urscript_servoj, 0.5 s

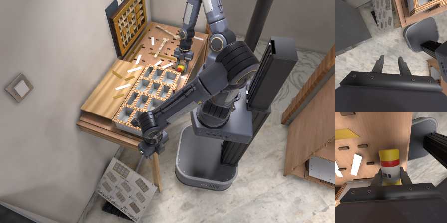R joints 29 30 -3 139 5 7 65, 269 -245 867, 6 29 -96, -98 21 0, 43. L joints 77 -3 40 116 -17 55 -65, 279 424 1052, 0 -1 -100, -58 -81 1, 40. Torso joints 583. Base. Camera 151 770 1879, 12 -55 -83, -98 -19 -2
servoj([0.5078, 0.5213, -0.0510, 2.4236, 0.0790, 0.1200, 1.1392]) # right
rq_move(155) # right
servoj([1.3516, -0.0471, 0.6895, 2.0296, -0.2955, 0.9564, -1.1353]) # left
rq_move(163) # left
set_torso([0.583])
set_base([0.000, 0.000, 0.0000])

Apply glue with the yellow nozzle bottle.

servoj([0.1927, 0.3408, -0.2273, 2.4154, -0.0604, 0.3461, 1.2429]) # right
rq_move(173) # right
set_base([0.000, 0.000, 0.0002])
